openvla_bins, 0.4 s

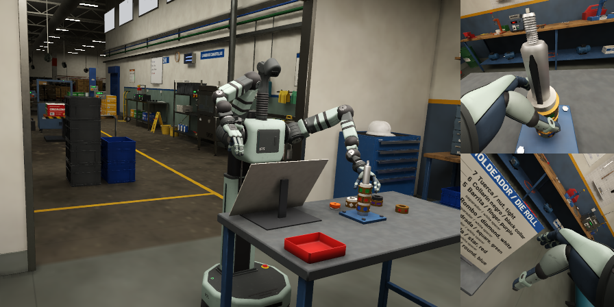R 21 -9 1638, -5 99 16, 49 16 -85, 81, tips 13 -10 103, 18 89 104, 3 90 105, -11 90 102. L 618 161 1764, -36 83 -43, -86 -12 49, 77, tips 13 5 104, 20 -84 105, 5 -84 105, -8 -34 55. Base. Camera 546, 5 -99 -16

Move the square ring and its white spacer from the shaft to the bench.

128 128 128 128 128 128 255 128 128 128 128 128 128 128 128 128 128 128 128 128 129 128 128 128 128 172 127 118 128 128 137 128 128 138 128 128 128 128 128 128 128
